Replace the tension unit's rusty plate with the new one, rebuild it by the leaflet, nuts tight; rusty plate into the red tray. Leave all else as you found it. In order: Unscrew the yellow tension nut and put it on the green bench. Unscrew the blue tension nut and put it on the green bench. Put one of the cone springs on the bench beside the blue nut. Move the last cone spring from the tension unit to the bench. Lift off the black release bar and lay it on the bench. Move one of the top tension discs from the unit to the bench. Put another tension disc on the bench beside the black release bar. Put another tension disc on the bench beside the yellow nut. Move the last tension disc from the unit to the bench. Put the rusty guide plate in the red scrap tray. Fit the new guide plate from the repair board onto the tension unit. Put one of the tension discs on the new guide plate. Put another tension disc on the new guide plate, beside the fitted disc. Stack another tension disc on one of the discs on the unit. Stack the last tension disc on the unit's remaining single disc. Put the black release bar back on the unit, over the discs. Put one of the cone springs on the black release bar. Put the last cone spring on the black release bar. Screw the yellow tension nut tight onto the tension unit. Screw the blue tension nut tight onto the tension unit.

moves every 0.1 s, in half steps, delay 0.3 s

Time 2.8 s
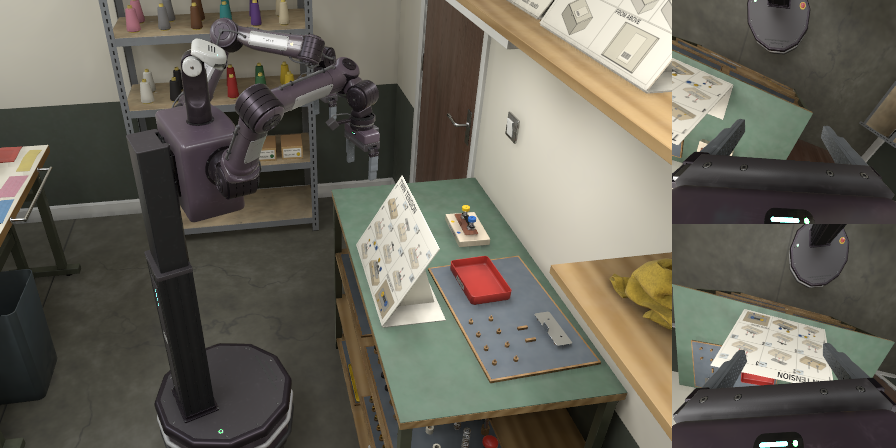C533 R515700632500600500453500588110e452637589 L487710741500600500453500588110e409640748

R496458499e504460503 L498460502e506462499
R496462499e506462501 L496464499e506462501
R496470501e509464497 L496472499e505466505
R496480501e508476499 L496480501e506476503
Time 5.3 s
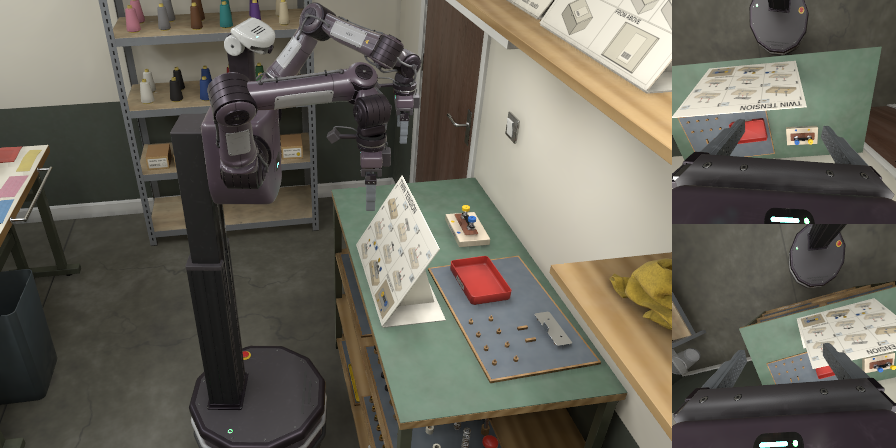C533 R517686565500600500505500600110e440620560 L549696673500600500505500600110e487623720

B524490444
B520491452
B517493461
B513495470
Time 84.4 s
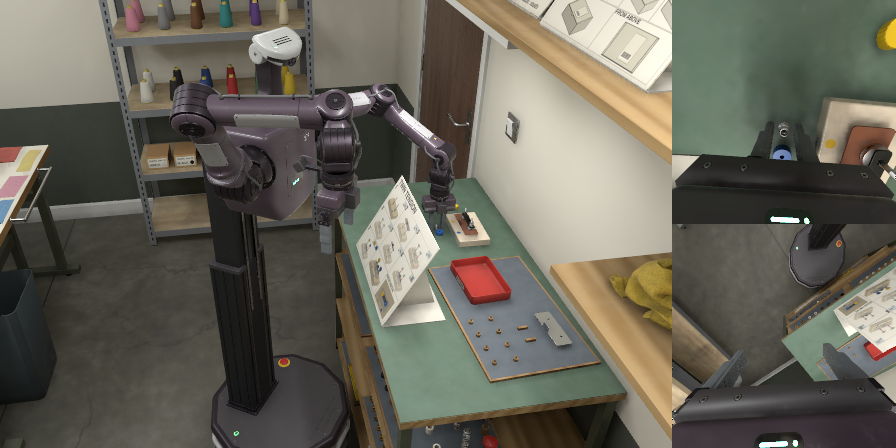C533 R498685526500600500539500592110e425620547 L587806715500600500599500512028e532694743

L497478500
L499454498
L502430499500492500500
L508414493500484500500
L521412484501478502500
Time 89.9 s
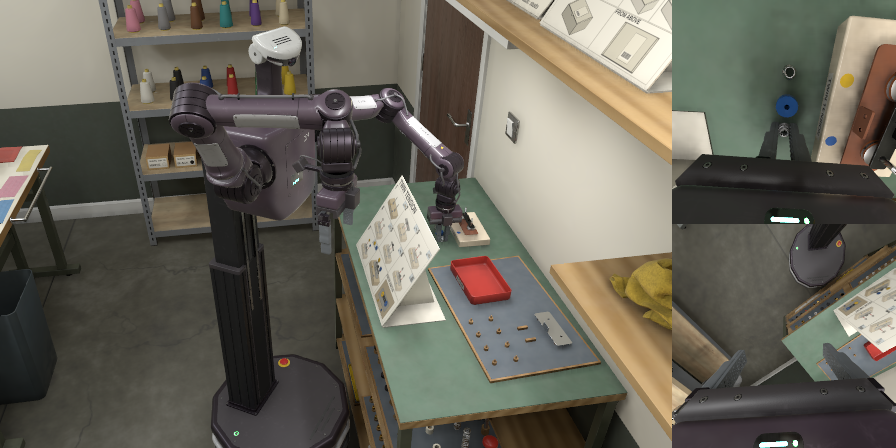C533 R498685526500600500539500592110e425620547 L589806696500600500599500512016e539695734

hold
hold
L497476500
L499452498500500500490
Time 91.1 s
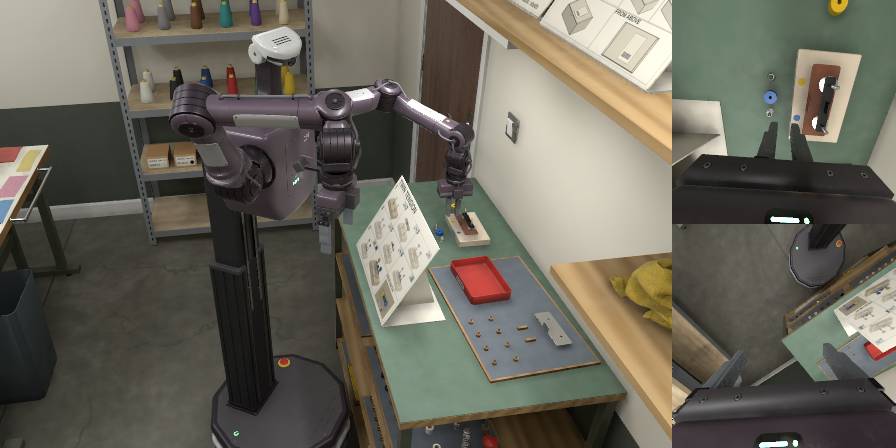C533 R498685526500600500539500592110e425620547 L601781703500600499599500512018e539687735

L520508514
hold
hold
L497498500
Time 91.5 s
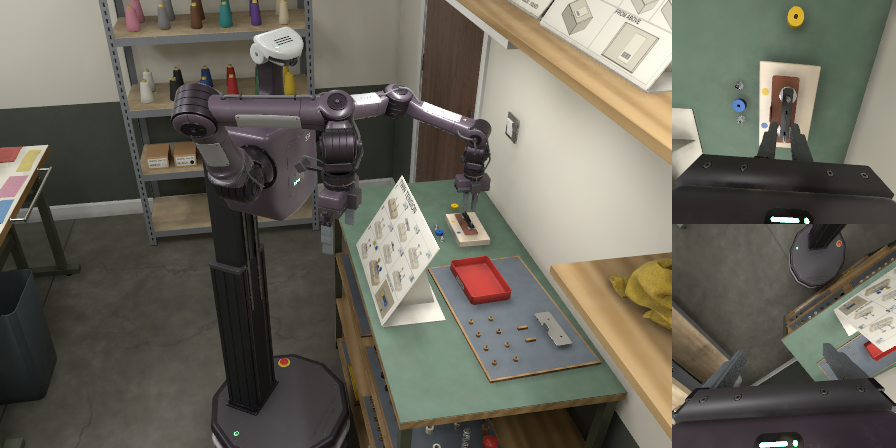C533 R499686526500600500539500592110e425620547 L613783709499600500599501512018e545689727

hold
hold
L499506498
L496514498
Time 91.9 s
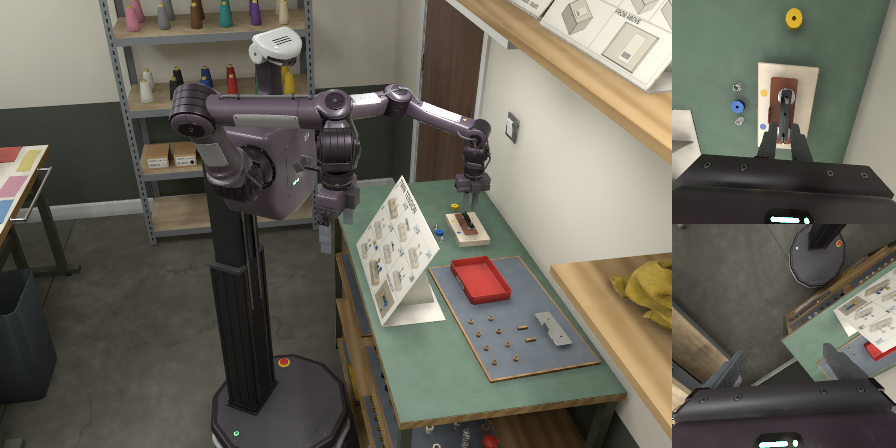C533 R498685526500600500539500592110e425620547 L613782709500600500599500512018e545689727

L494534500
L497548500
L497538500e508512479
L497516500
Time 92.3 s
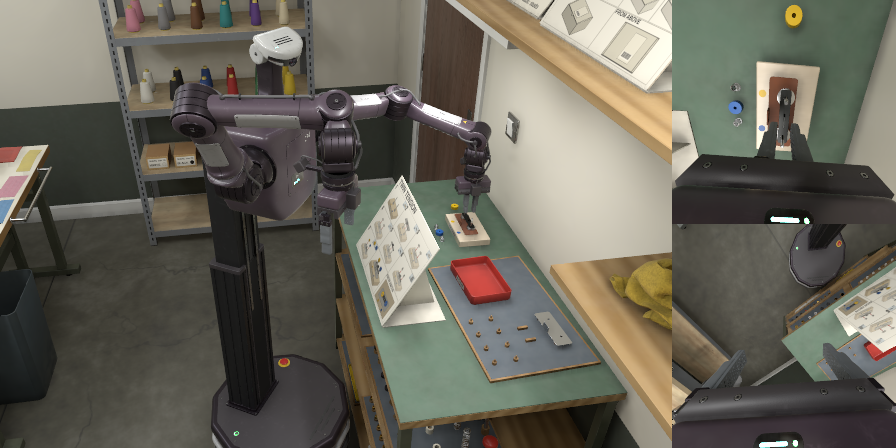C533 R499685526500600500539500592110e425620547 L613785709500600500599500512018e545690726

L499502498
hold
hold
L494496500500500500482
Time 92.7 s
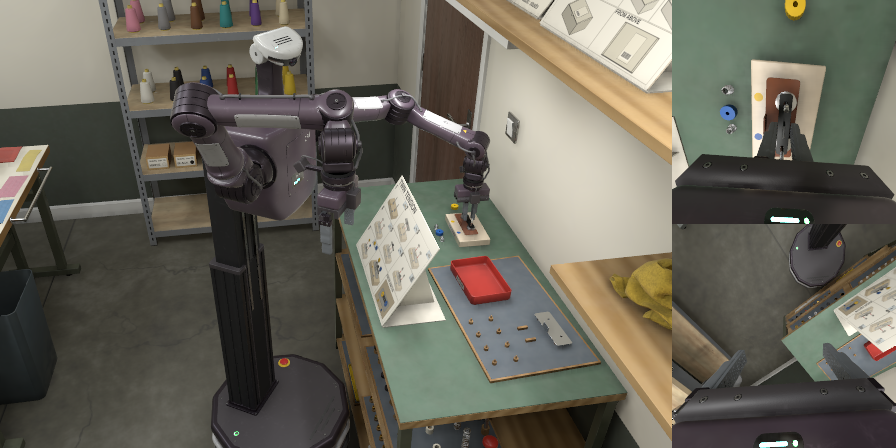C533 R499685526500600500539500592110e425620547 L613792709500600500599500512018e546692724

hold
L497498500
hold
hold
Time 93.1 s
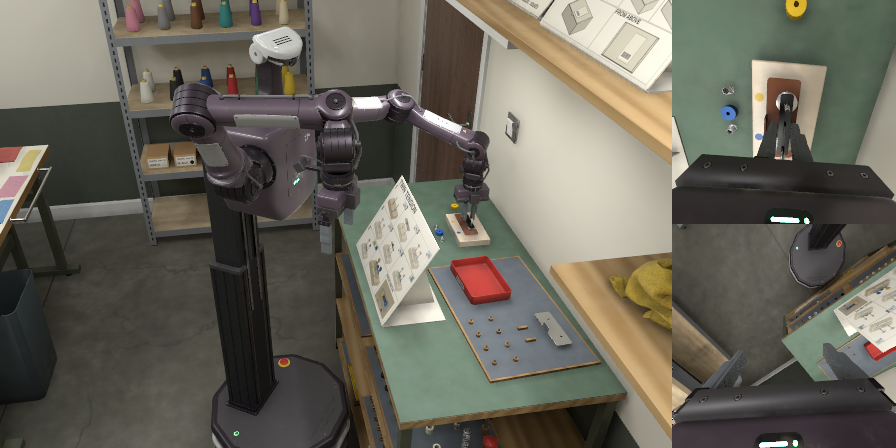C533 R498685526500600500539500592110e425620547 L613792709500600500599500512018e546692724

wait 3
L497490500
L497482500
L496480498
L496484498
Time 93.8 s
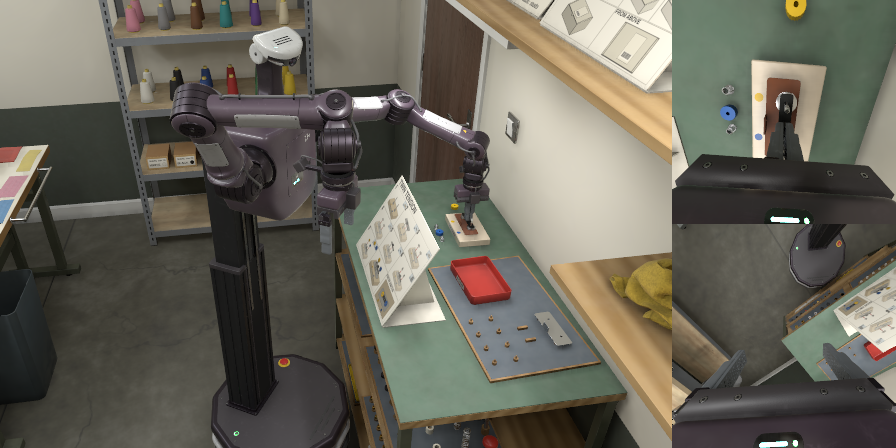C533 R499685526500600500539500592110e425620547 L613792709500600500599500512002e546692724

L497484500
L497480500
L496462498
L493444495
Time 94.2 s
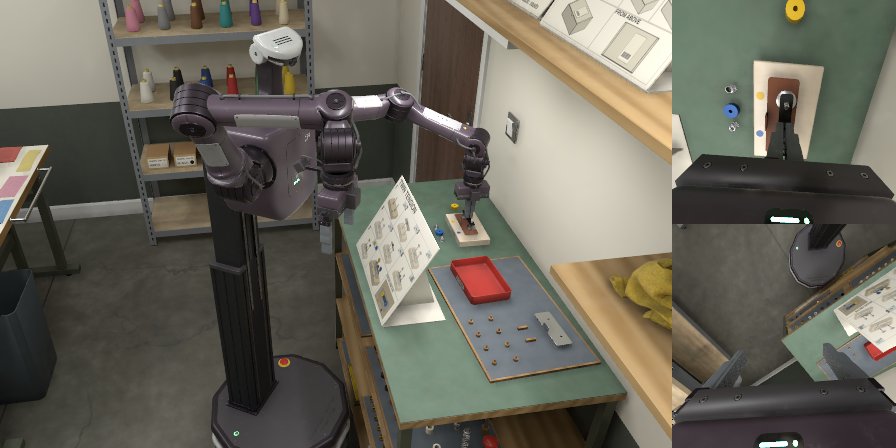C533 R499685526500600500539500592110e425620547 L613789709500600500599500512002e546691725

L482450479
L467468457
L451484432
L442494415
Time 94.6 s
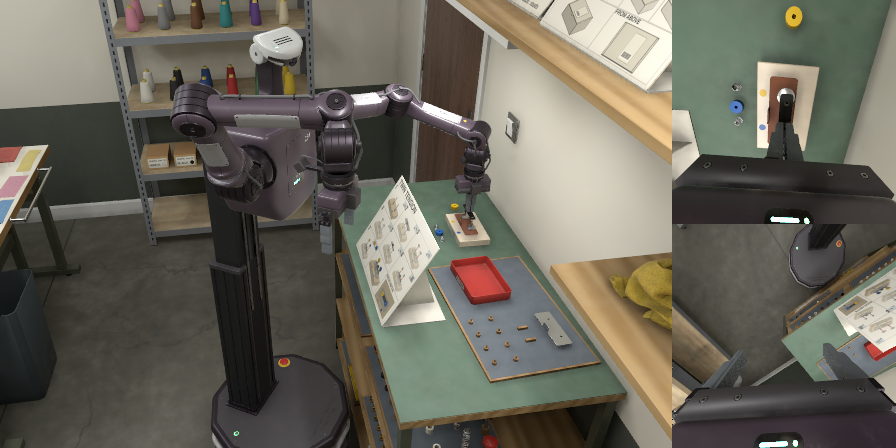C533 R499685526500600500539500592110e425620547 L612780708500600500599500512002e544687728

L438504408
L439514412
L449546430e513514478
L464576449
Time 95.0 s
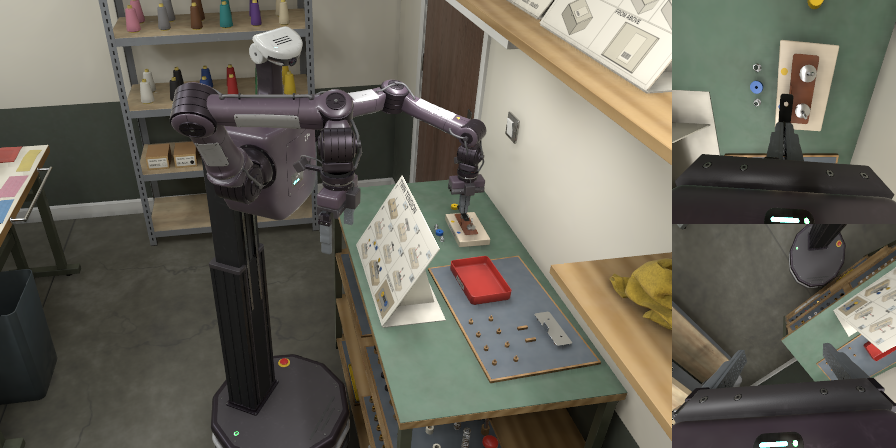C533 R498685526500600500539500592110e425620547 L603778695500600500599500512002e542687731

L478594472
L489594488
L495570497
L497542500
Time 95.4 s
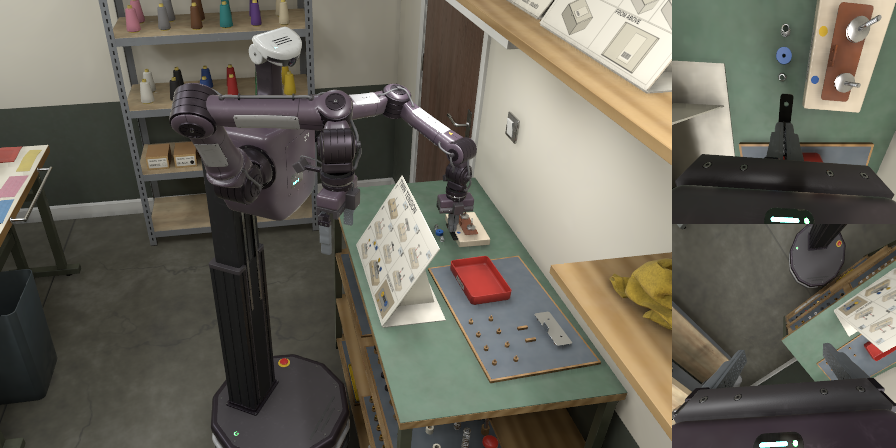C533 R498686526500600500539500592110e425620547 L593788679500600500599500512002e544690727

L498522501
L497510503502500499516
L499502498
hold
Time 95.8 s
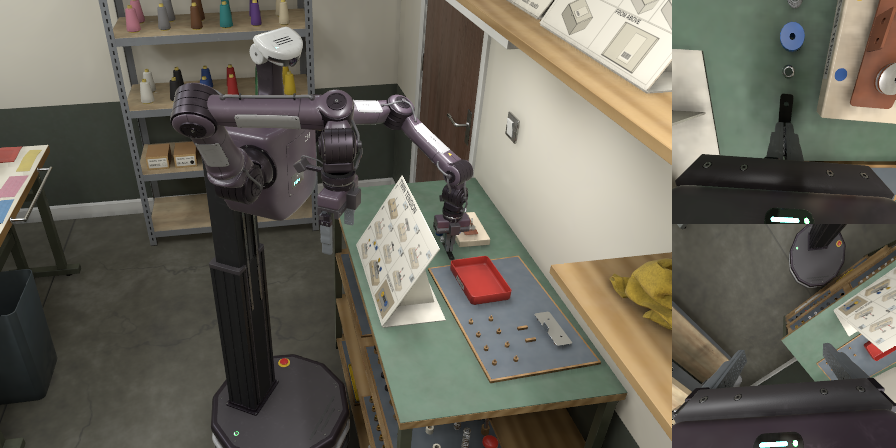C533 R499685526500600500539500592110e425620547 L592804677500600500599500512002e546698723

hold
hold
hold
hold
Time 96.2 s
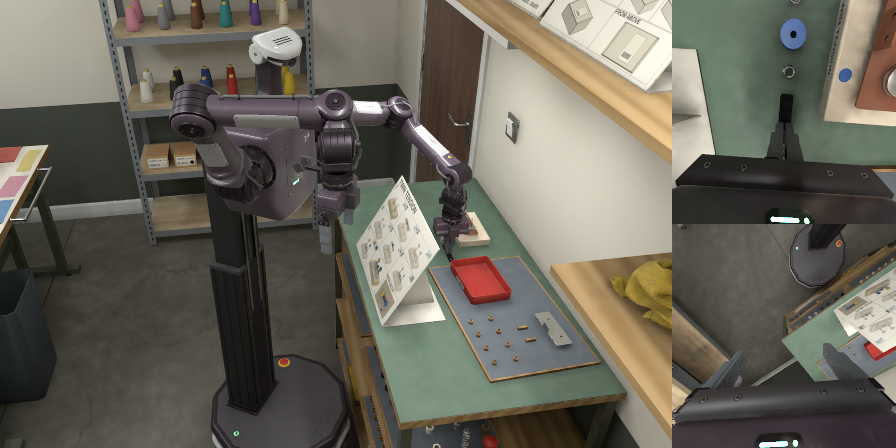C533 R498685526500600500539500592110e425620547 L592805677500600500599500512002e546698722

hold
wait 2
L498498504
hold
hold
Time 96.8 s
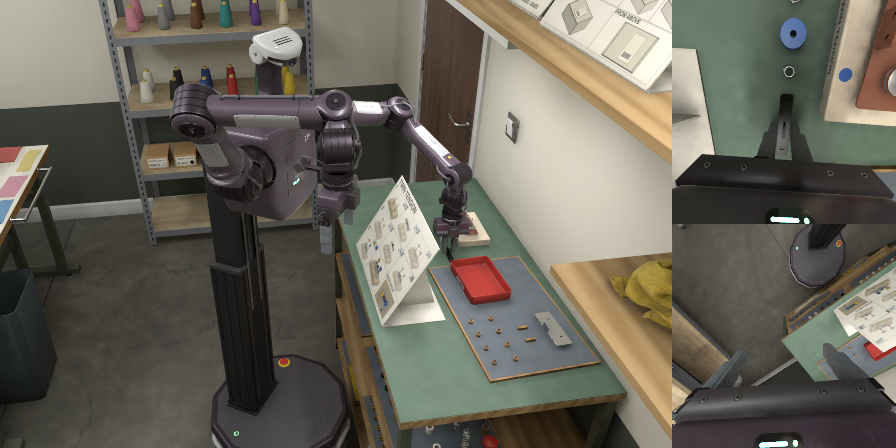C533 R498685526500600500539500592110e425620547 L592805677500600501599500512018e546698722

hold
L497482500
L497462500500498500522
L500436503499494498500
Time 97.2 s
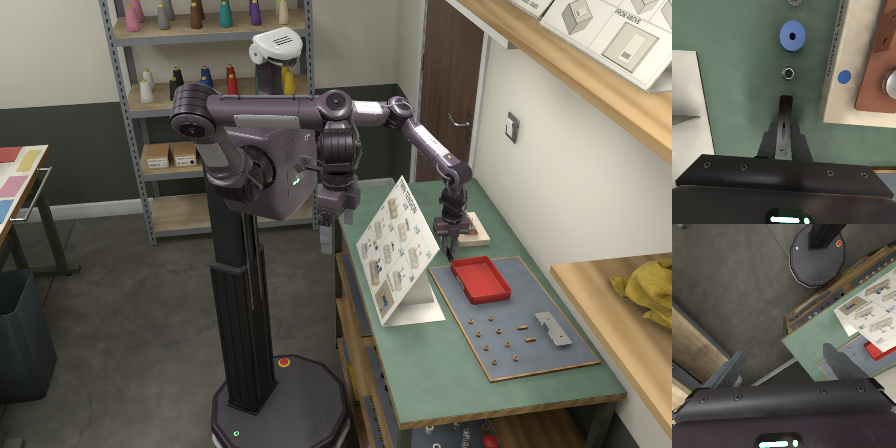C533 R498685526500600500539500592110e425620547 L592805678500600501599500512018e546698722

L502416511500492500500e493464522
L511410528498488501500e494462521
L521420545498486501500
L531450569500486500500
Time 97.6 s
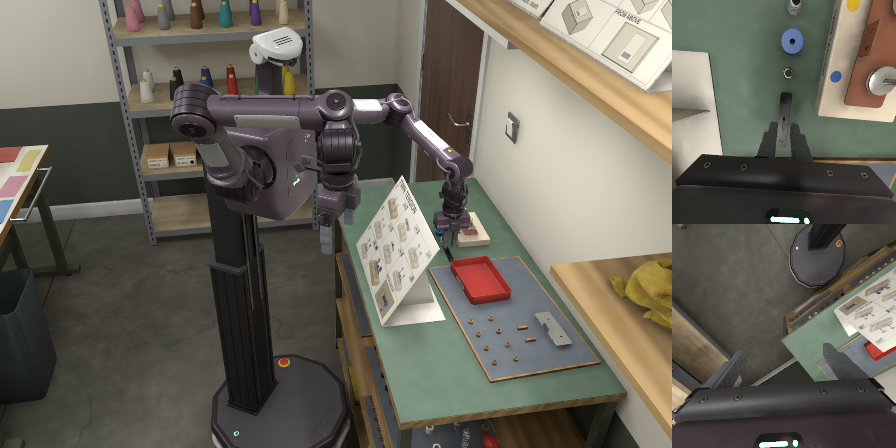C533 R499686526500600500539500592110e425620547 L592795678501600500599499515018e544692727

L538478583501486502500
L542494588501486502500
L544498589500488500500
L541500589500490500500
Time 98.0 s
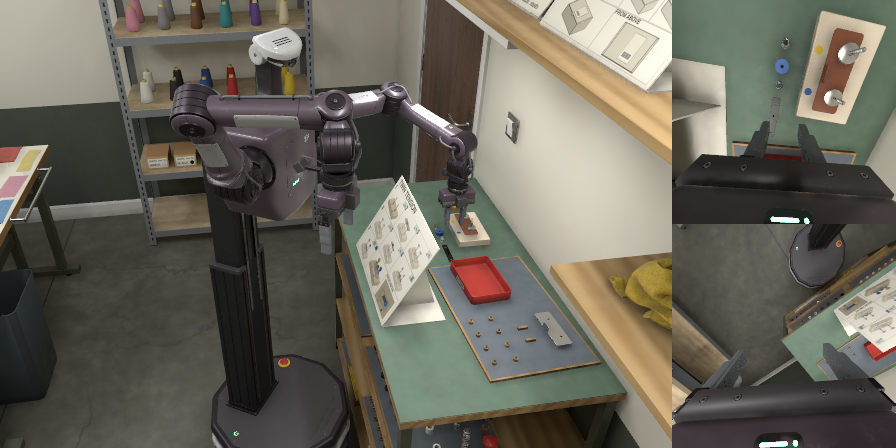C533 R498685526500600500539500592110e425621547 L598781690500600500597500525040e541688732

L538500586502490499500
L528504566502492499500
L518510542502492499500
L509508519
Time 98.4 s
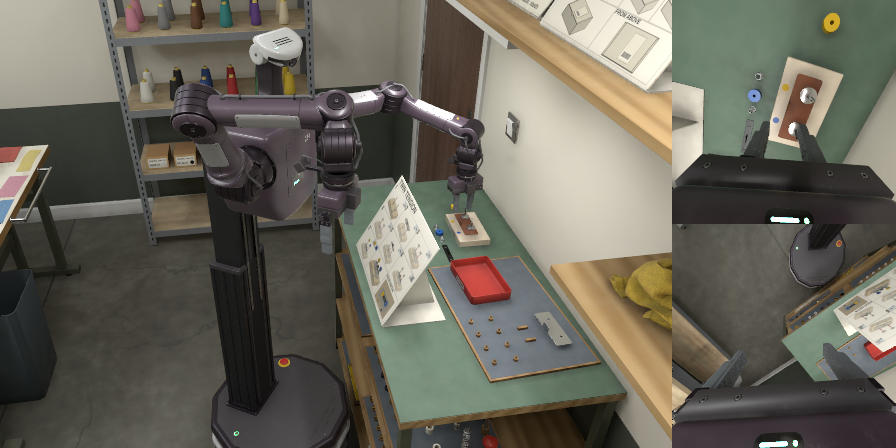C533 R499685526500600500539500592110e425621547 L608781710499600500594501533040e542688732

hold
hold
hold
hold
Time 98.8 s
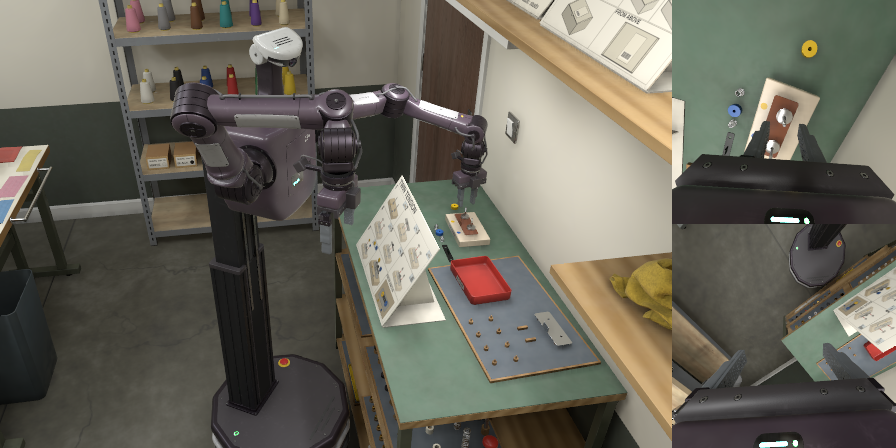C533 R499685526500600500539500592110e425621547 L612783718500600500593500538040e543690730

hold
hold
L497498497
hold
L496498498
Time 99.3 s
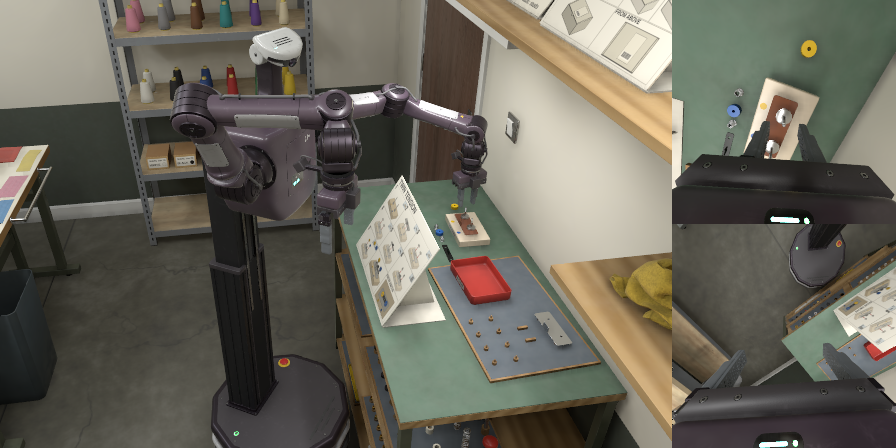C533 R499685526500600500539500592110e425621547 L612783718500600500593500538040e543690730

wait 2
L497504500
L497514500e509500486
L496530498
L497542497
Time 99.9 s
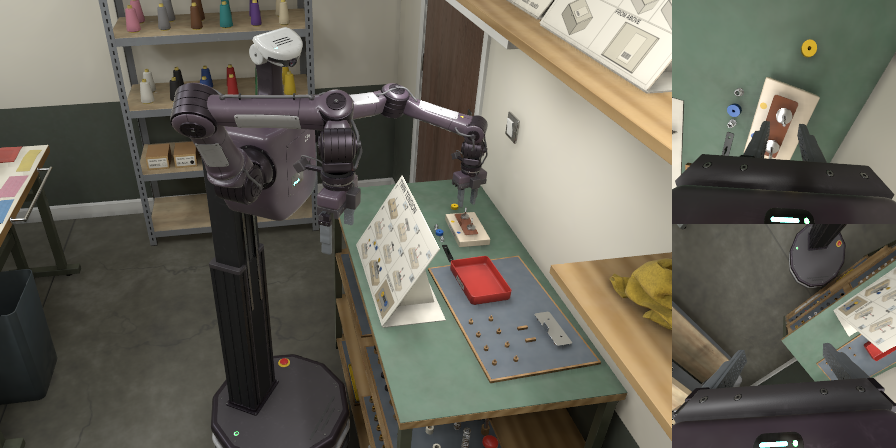C533 R499685526500600500539500592110e425621547 L612783718500600500593500538040e543690730

L496542498
L497532500
L497520500499500498500
L496510501
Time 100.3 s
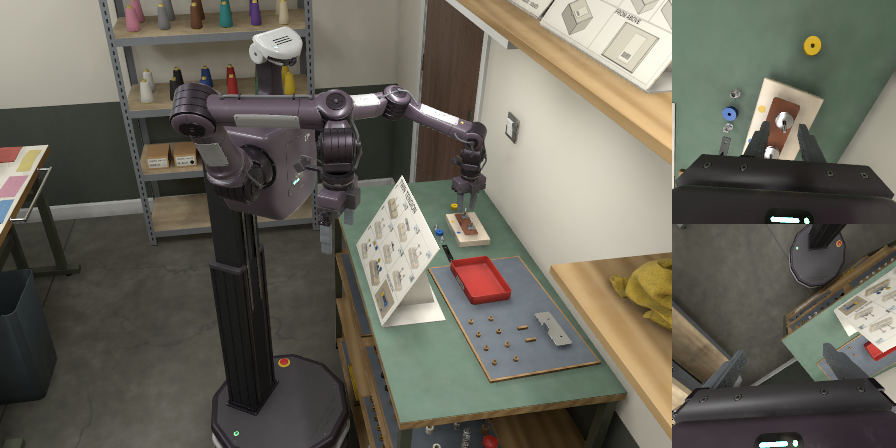C533 R499686526500600500539500592110e425620547 L612791718500600500593500538040e544693727

hold
L496498498
L497498497500500500477
hold
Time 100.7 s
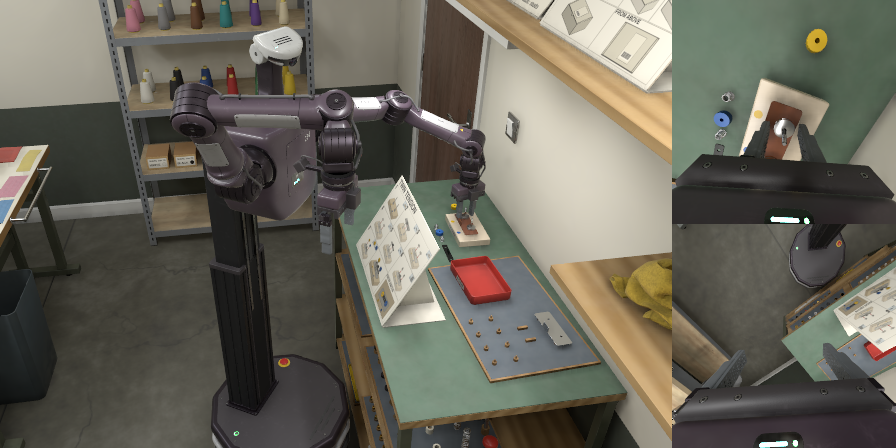C533 R499685526500600500539500592110e425620547 L612795718500600500593500538040e544694727

hold
hold
hold
hold
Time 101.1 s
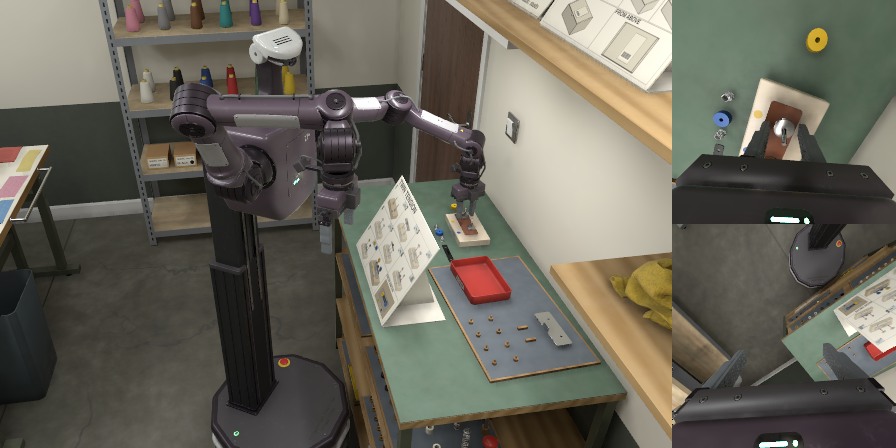C533 R499685526500600500539500592110e425620547 L612795718500600500593500538040e544694726

hold
hold
L497488500
L497478500
L496478498
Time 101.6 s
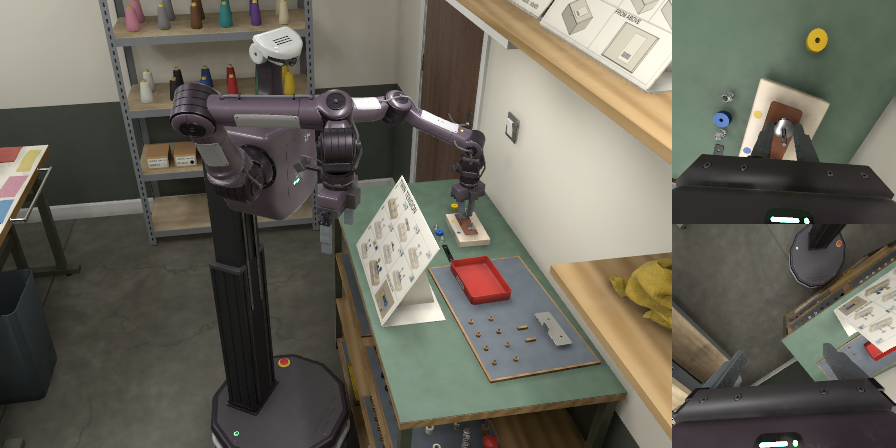C533 R499685526500600500539500592110e425620547 L612795718500600500593500538028e544694726

L494482500
L496484501
L497484500
L497478500
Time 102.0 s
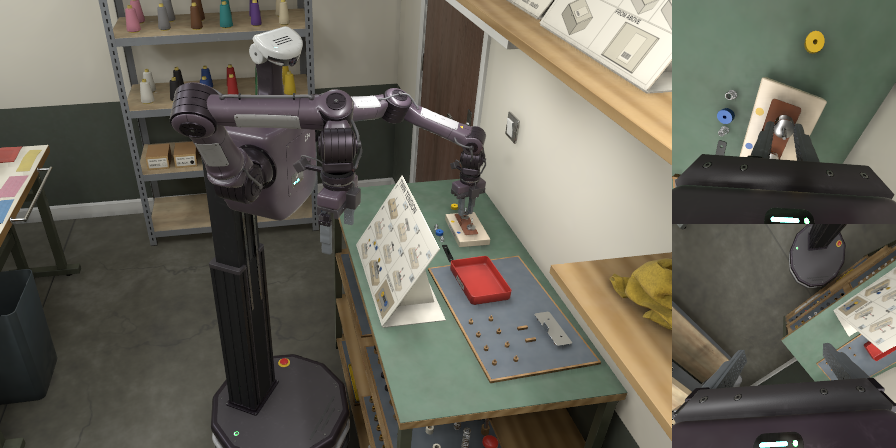C533 R499685526500600500539500592110e425620547 L612792718500600500593500538028e544693728

L496470498
L496462498
L494458502
L482462519500506500500
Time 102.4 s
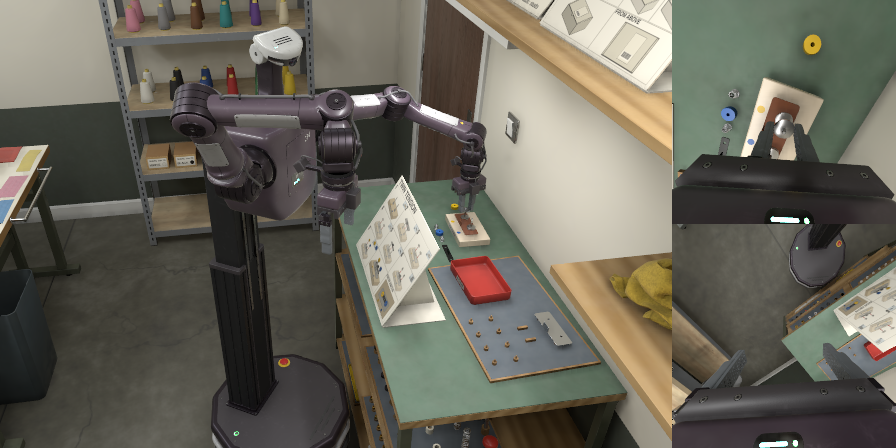C533 R499685526500600500539500592110e425620547 L612787718500600500593500538028e543691729

L468472539500512500500
L452490561500516500500
L441508573500518500500
L447538567500520500500
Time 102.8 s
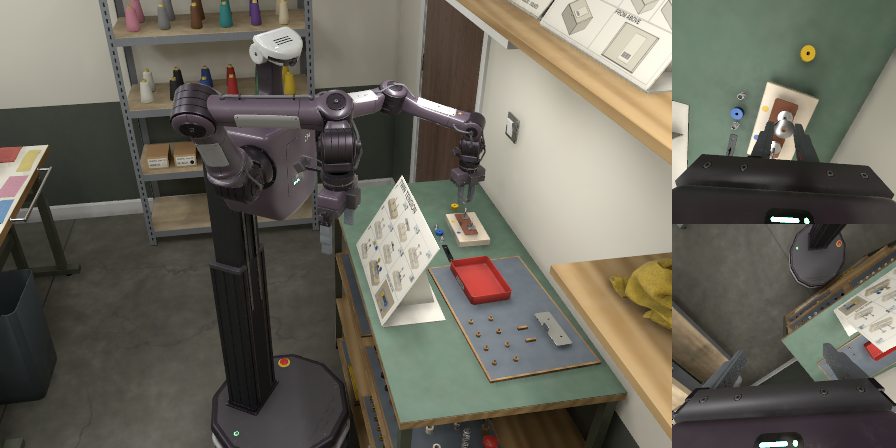C533 R499686526500600500539500592110e425620547 L609780722500600500594500533028e539687736

L461566550500520500500
L477588528500518500500
L488592511500514500500
L494574502500508500500
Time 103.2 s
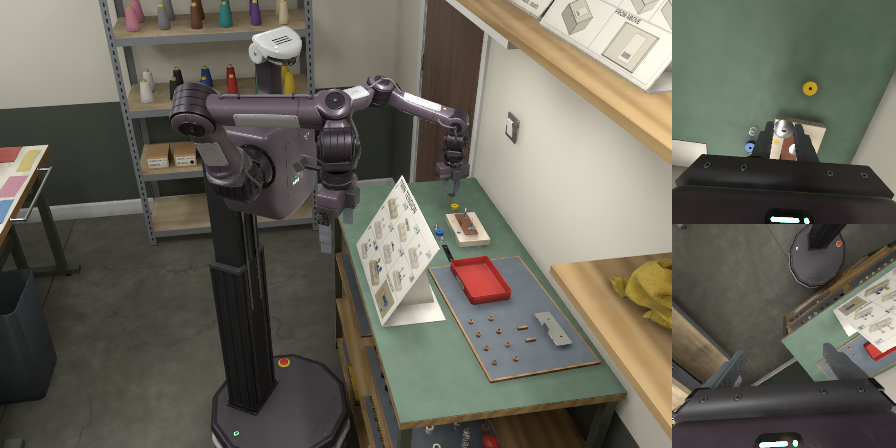C533 R498685526500600500539500592110e425620547 L598788737500600500598500519028e531688745

L496550501e518518479
L494528500
L497510500500500497512
hold
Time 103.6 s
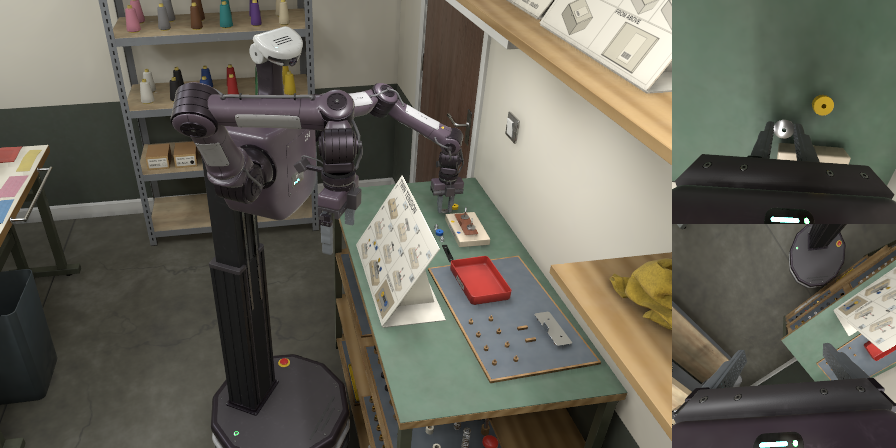C533 R499686526500600500539500592110e425620546 L597804738499600500599501512028e533693741

hold
hold
hold
hold
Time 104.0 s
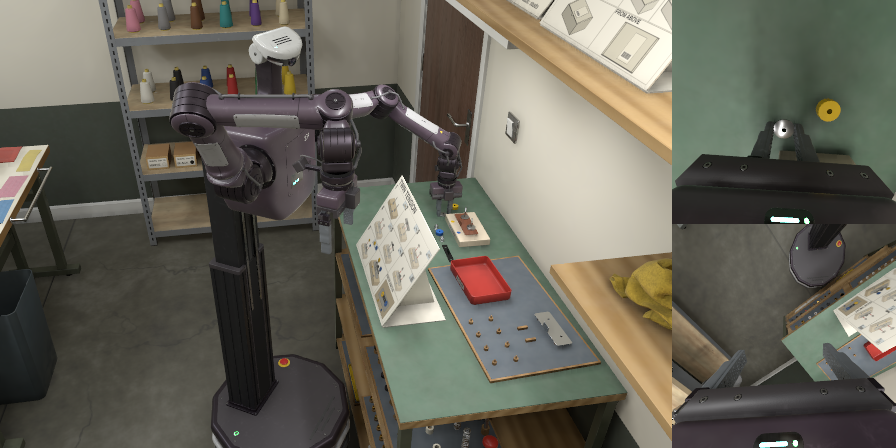C533 R498685526500600500539500592110e425620547 L597807738500600500599500512028e534695740

hold
hold
L496478498
L497452497
L502428496500496500500
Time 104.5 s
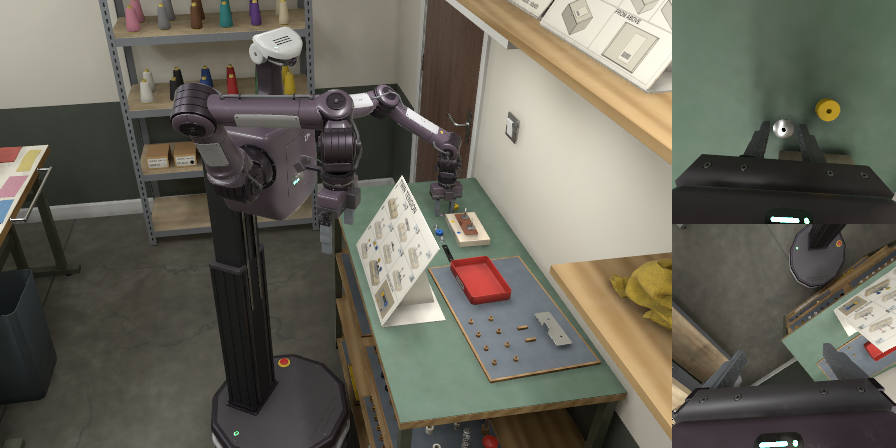C533 R499685526500600500539500592110e425620547 L597807738500600500599500512040e534695740

L502414490500492500500
L507412475500488500500
L516422457501486502500
L526448435501484502500
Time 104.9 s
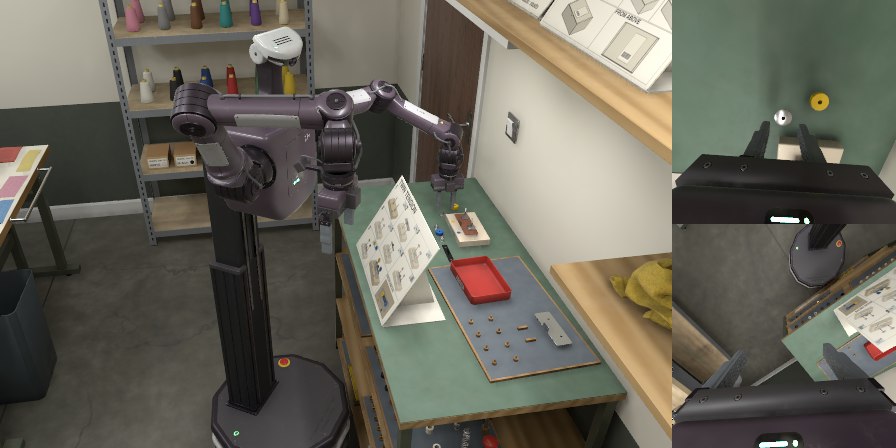C533 R499685526500600500539500592110e425620547 L597793737501600500599500515040e531689744

L534474420500486500500
L535490413500488500500
L535496413501488502500e552502435
L535498413500488500500e551500431
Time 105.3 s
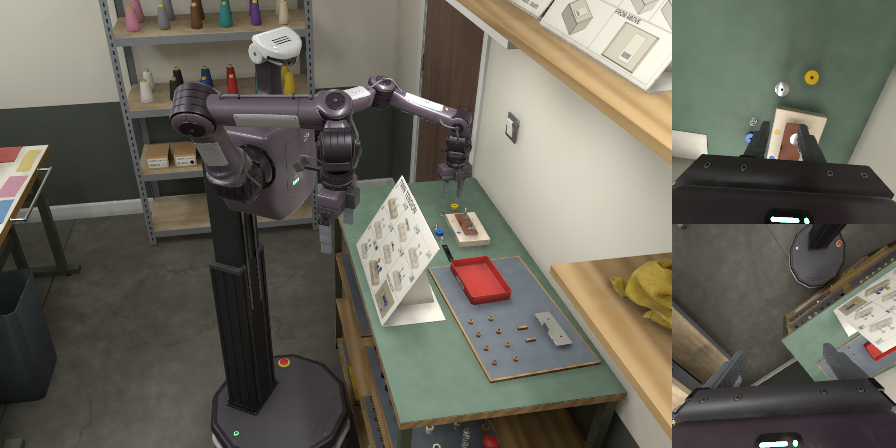C533 R498685526500600500539500592110e425620547 L602781727500600500597500525040e533687743

L534498417500490500500
L524506436500492500500
L514512458499494498500
L505508482499496498500
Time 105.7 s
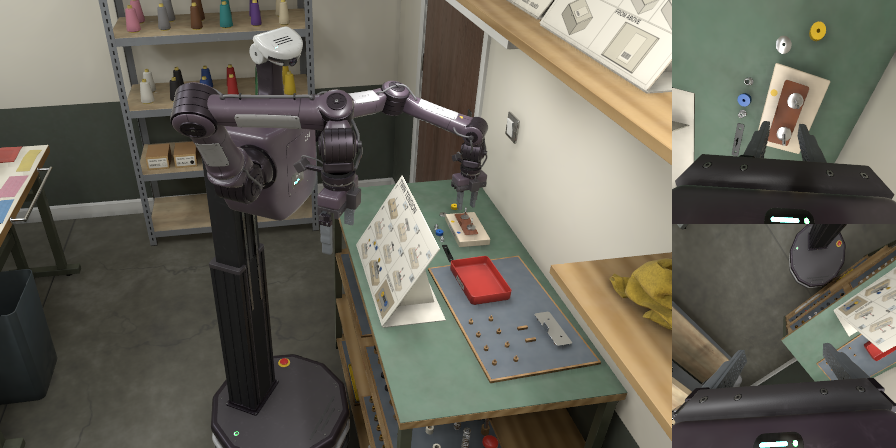C533 R499685526500600500539500592110e425620547 L611781708500600500594500534040e543687731

hold
hold
hold
L497504500
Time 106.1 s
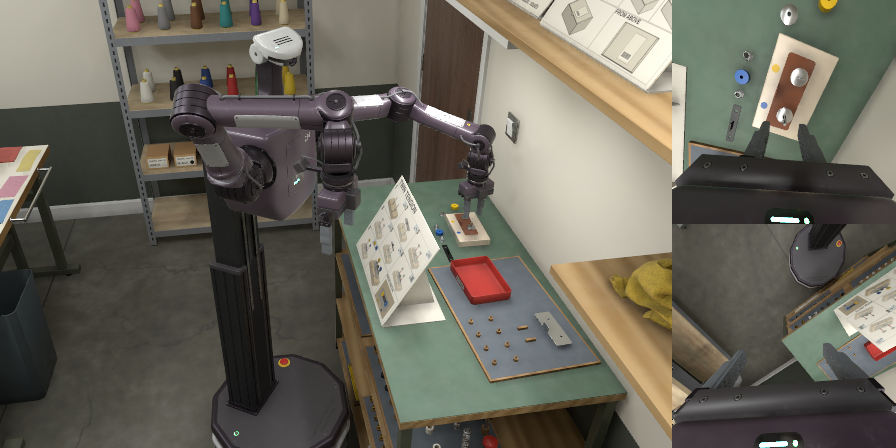C533 R499686526500600500539500592110e425620546 L614783700500600500593500538040e547689722

L497514500
L496530498
L497542500
L497542500
